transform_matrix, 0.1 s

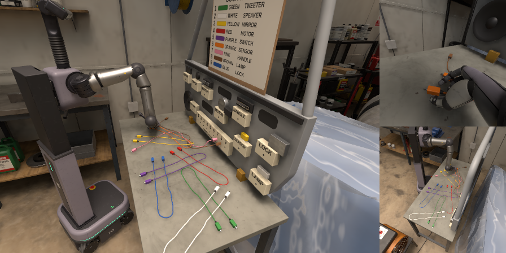R 405 -256 16, 0 64 -77, 100 1 0, 16, tips 13 19 104, 15 60 106, 6 36 60, -9 33 54. Base. Camera -353 -1199 673, 69 54 -48, 63 -77 3
matrix: -0.008 1.000 -0.005 0.405 0.768 0.009 0.641 -0.256 0.641 0.002 -0.768 0.016; gripper: 0.016; thumb: 0.013 0.019 0.104; index: 0.015 0.060 0.106; middle: 0.006 0.036 0.060; ring: -0.009 0.033 0.054
base: 0.000 0.000 0.000

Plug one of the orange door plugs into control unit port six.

matrix: -0.008 1.000 -0.005 0.405 0.768 0.009 0.641 -0.256 0.641 0.002 -0.768 0.028; thumb: 0.013 0.020 0.104; index: 0.013 0.060 0.105; middle: 0.005 0.036 0.062; ring: -0.009 0.034 0.055
